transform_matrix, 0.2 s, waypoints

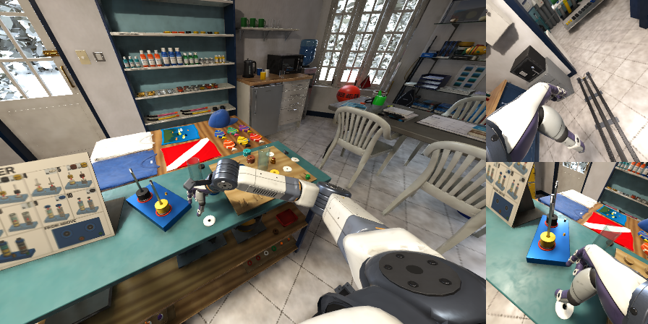R 541 -62 72, -8 35 -94, 98 21 0, 35, tips 15 12 124, 15 81 125, 6 44 74, -10 40 66, -21 39 60. L 100 731 304, 0 0 -100, 12 -99 0, 96, tips 15 12 123, 21 -106 124, 4 -106 125, -13 -107 122, -28 -104 102. Base. Head -28 37. Camera 127 -41 556, 71 -38 -60, -47 -88 0
right matrix: -0.193 0.978 -0.075 0.541 0.915 0.207 0.346 -0.062 0.354 -0.002 -0.935 0.072; gripper: 0.035; thumb: 0.015 0.012 0.124; index: 0.015 0.081 0.125; middle: 0.006 0.044 0.074; ring: -0.010 0.040 0.066; little: -0.021 0.039 0.060
left matrix: 0.992 0.123 -0.003 0.100 0.123 -0.992 -0.002 0.731 -0.003 0.001 -1.000 0.304; gripper: 0.096; thumb: 0.015 0.012 0.123; index: 0.021 -0.106 0.124; middle: 0.004 -0.106 0.125; ring: -0.013 -0.107 0.122; little: -0.028 -0.104 0.102
base: 0.000 0.000 0.000
head: -0.491 0.642

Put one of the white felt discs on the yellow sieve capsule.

right matrix: -0.194 0.978 -0.072 0.488 0.924 0.207 0.320 -0.097 0.328 -0.005 -0.945 0.063; thumb: 0.015 0.012 0.125; index: 0.015 0.080 0.125; middle: 0.006 0.043 0.074; little: -0.021 0.039 0.059
left matrix: 0.992 0.124 -0.004 0.100 0.124 -0.992 -0.001 0.730 -0.004 0.000 -1.000 0.304
base: 0.000 0.001 0.000
